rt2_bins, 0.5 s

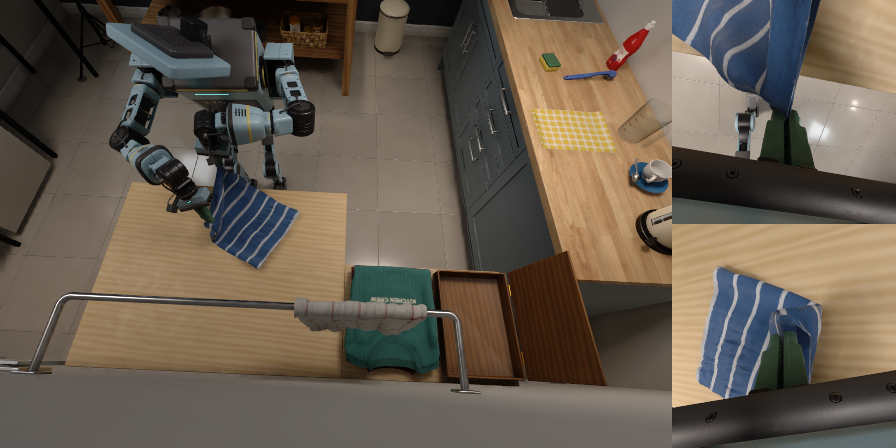R 680 5 119, 38 31 -87, 4 -95 -32, 2. L 455 17 142, 0 -10 -100, -9 -99 10, 3. Base. Camera 1165 403 1131, -41 5 -91, 3 100 4

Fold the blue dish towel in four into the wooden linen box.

0 127 128 143 131 120 130 255 129 130 143 114 129 128 255 128 128 128
